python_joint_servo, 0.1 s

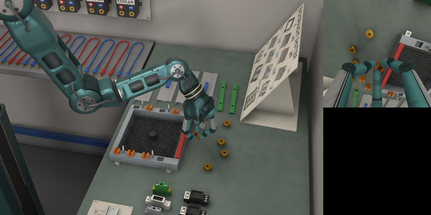R joints -8 14 91 -26 -74 -139, 518 14 93, 1 0 -100, -84 54 -1, 12, tips 0 -11 150, 14 8 152, -14 8 152. Torso joints 829. Base. Camera 348 -906 1022, 5 75 -66, 99 -10 -4
arm.servo_j([-0.139, 0.249, 1.581, -0.455, -1.286, -2.421])
arm.gripper.move(0.012)
arm.move_thumb(0.000, -0.011, 0.150)
arm.move_index(0.014, 0.008, 0.152)
arm.move_middle(-0.014, 0.008, 0.152)
torso.move(0.829)
base.move(0.000, 0.000, 0.000)

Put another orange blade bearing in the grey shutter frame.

arm.servo_j([-0.101, 0.105, 1.818, -0.372, -1.321, -2.581])
arm.gripper.move(0.000)
arm.move_thumb(0.000, -0.010, 0.150)
arm.move_index(0.007, 0.003, 0.148)
arm.move_middle(-0.007, 0.004, 0.148)
